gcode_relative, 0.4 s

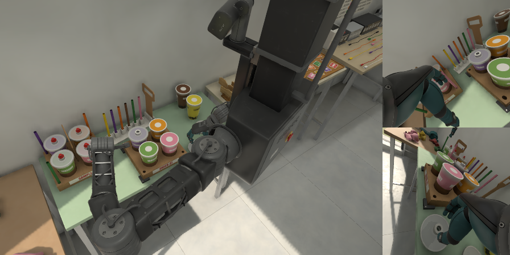R 311 -73 63, 0 0 -100, 77 64 0, 44, tips 15 17 124, 24 76 125, 6 76 125, -10 41 66. L 451 364 223, 0 0 -100, -94 34 0, 89, tips 14 5 124, 24 -98 126, 6 -99 125, -10 -40 66. Base. Camera -206 661 1151, 41 -53 -74, -75 -66 6

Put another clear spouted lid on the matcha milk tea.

T1 G91 G1 X1.3 Y-0.1 Z-29.5 A0.0 B0.0 C0.0 S34.7
T1 M100 (thumb) 0.0 7.9 0.0
T1 M100 (index) -0.3 -4.3 0.7
T1 M100 (middle) 0.0 -3.5 0.0
T1 M100 (ring) 0.0 0.0 -1.1
